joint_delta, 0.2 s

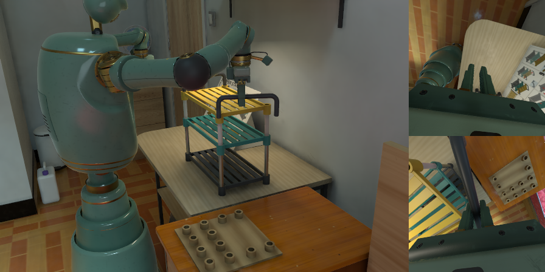R joints 115 73 -95 111 143 -126 109, 412 -385 370, 0 -2 -100, -45 -89 2, 14. L joints 85 89 -72 127 133 -117 -17, 342 398 311, 1 0 -100, 100 -8 1, 14. Torso joints 348. Base. Camera -236 -1413 714, 41 84 -35, 89 -46 -5

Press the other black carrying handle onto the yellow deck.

R528446494481533488454486 L502500501500503498501500 T499 B500500500
